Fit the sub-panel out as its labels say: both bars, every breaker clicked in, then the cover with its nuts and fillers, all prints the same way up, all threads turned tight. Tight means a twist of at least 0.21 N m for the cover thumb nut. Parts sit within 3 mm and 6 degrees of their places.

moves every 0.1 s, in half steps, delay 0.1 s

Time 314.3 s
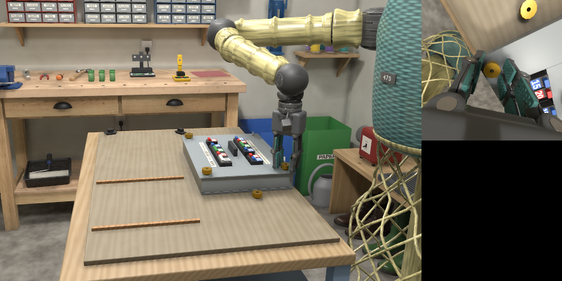C518 R551612543500600499411500545035e510536654

R500500500500394500500e497476492
R500498500500394500500e498480494
R500498500500396500500e498482494
R500500500500394500500e497480497
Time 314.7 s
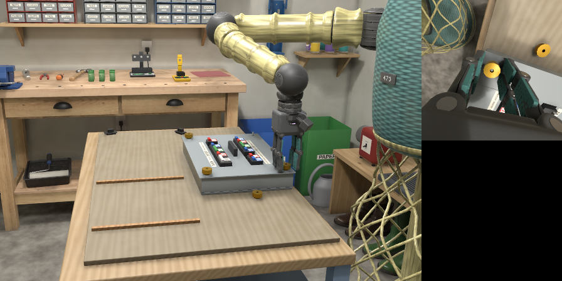C518 R551612543500600500405500468035e509531653

R500500500498394501500e499476496
R502500499500396500500e496478495
R502498499500396500500e497482492
R499500498500396500500
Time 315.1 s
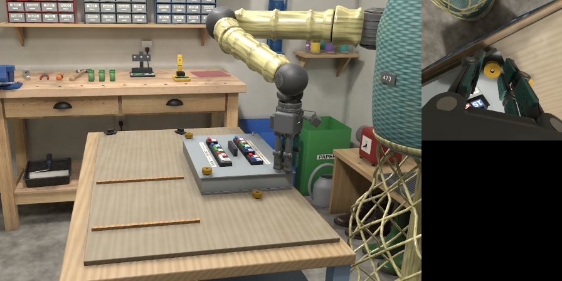C518 R551612543500600500455500411035e509526652

R499500498500394500500e497478492
R502500499500394500500e497484499
R500498500498398501500e500486500
R500498500500416500500
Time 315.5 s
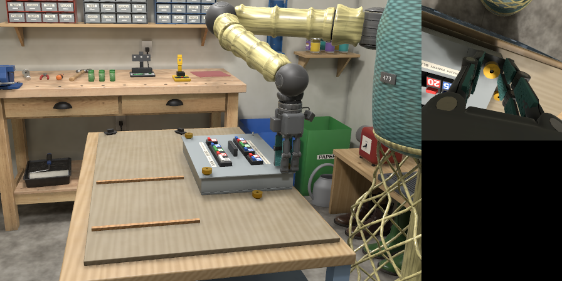C518 R551612542500600500531500405035e508522650

R500500500500442500487
R499498498500490500500e500498500
R500500500500536500500e501514504
R503502501500572500500e500516506
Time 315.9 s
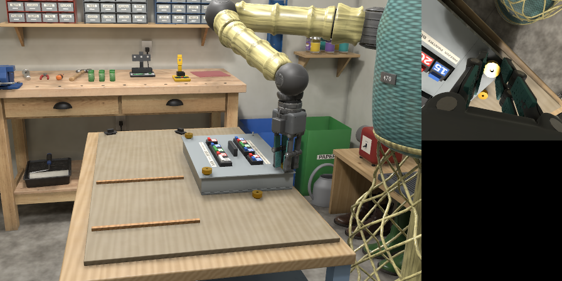C518 R551612542500600500555500417026e508519649

R503502501500594500494e501520508
R503502501502604499500e501524508
R502502499501606497500
R502502499500604500500e500522506
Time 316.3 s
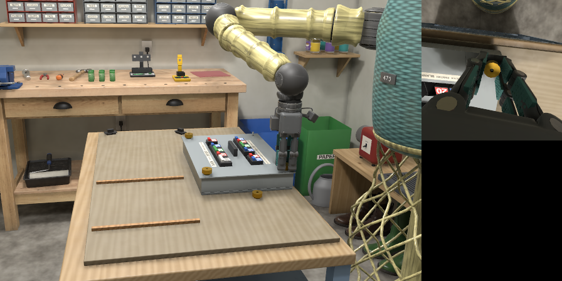C518 R551612542500600500491500400025e509523651

R502502499500604500500e502522506
R502502499502604499500e501524508
R502502499502606499500e501526508
R502502499499604498500
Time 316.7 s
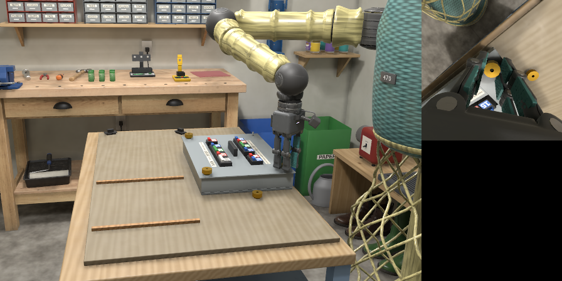C518 R551612543500600500424500435025e509528652

R502502499499604498500e504522505
R502500499502604499500e502528506
R501500497501604497500
R501500497499596498500e503520508
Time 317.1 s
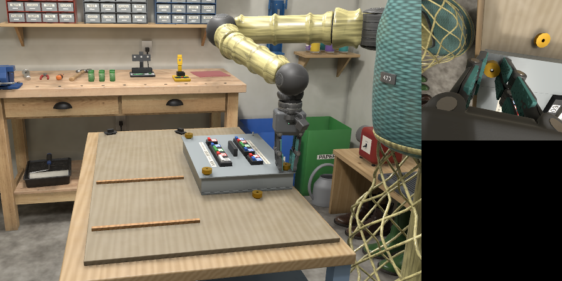C518 R551612543500600499400500506025e509532653

R499500498499578498500
R499500498499564498500e504518505
R499500498500558500500
R499500498500558500500e501514504
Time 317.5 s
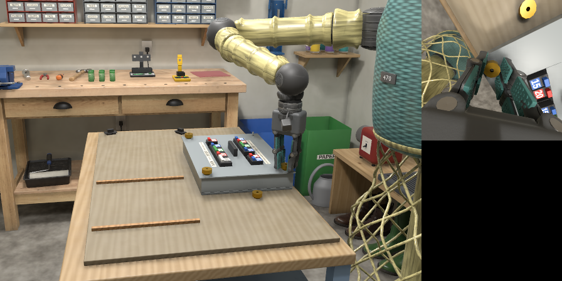C518 R551612543500600499419500559025e510536654

R499500498500558500500
R499500498500558500500e502518506
R500500500500558500500
R500500500499558498500
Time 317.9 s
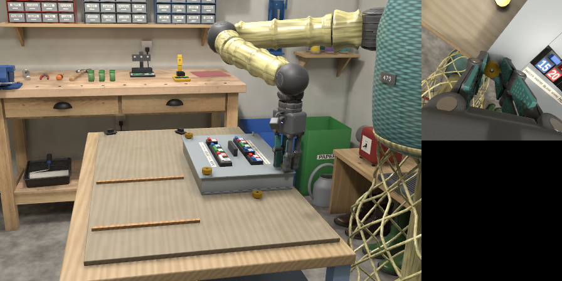C518 R551612543500600500451500587025e510538654

R502500499500558500500e503516501
R502500499500558500500
R502500499500558500500
R500500500500552500500e503516503
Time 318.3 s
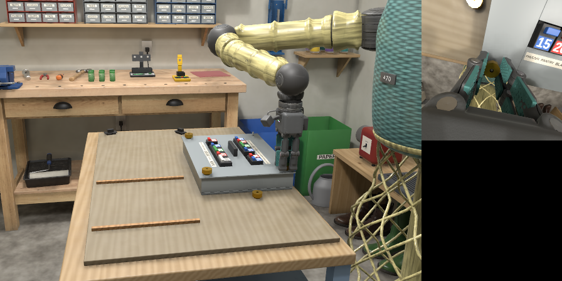C518 R551612543499600499487501599024e511541655

R500500500500536500500
R500500500500490500500
R502500499500478500500
hold
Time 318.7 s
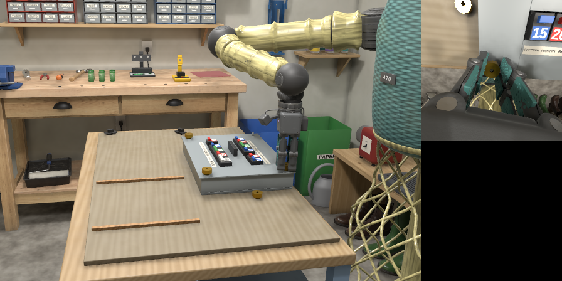C518 R551612543499600499503501600024e511542655

hold
hold
R502500499500498500520
hold
hold
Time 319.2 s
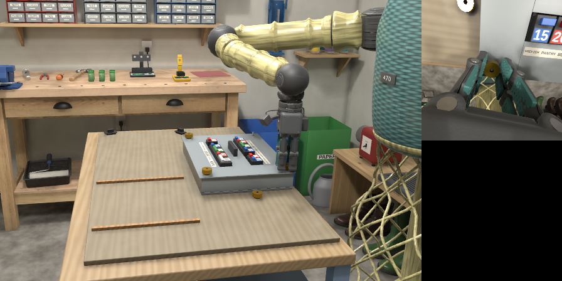C518 R551612543499600499501501600026e511542655

hold
R500496500
R500490500
R499482498500500500491
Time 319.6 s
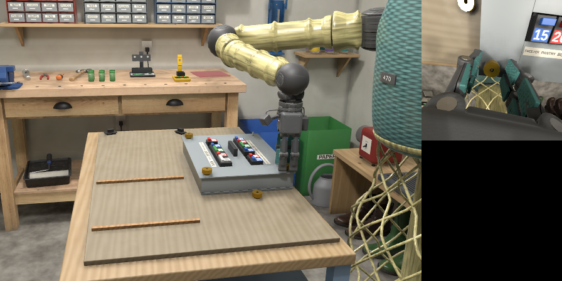C518 R551611543499600499501501600044e511542655

R499468498500496500500
R496462495500490500500
R489470491500476500500e497478497
R485482486502462499500e496490489
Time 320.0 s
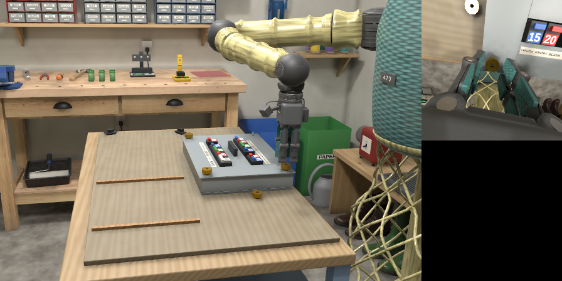C518 R551606542499600499497501600035e510537655

R478492480500446500500e495490487
R473498476500432500500e494484483
R468500473500424500500e494488483
R467500471500420500500e494488481
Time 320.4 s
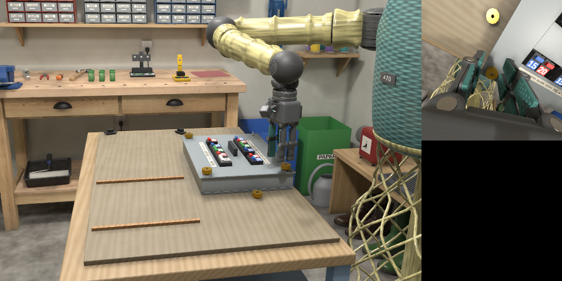C518 R545603538500600499454500589035e509534652

R467502471500420500500e494490477
R467500471500420500500e494488477
R467500471500420500500e494488477
R469500472499422503500e495488479
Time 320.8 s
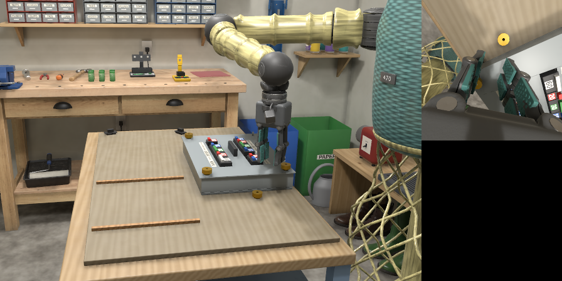C518 R538603532501600500412501547035e508532647

R469500472499424503500e495494480
R473500476500432500500e495492480
R481508481500446500500e497500484
R487520486500462500500
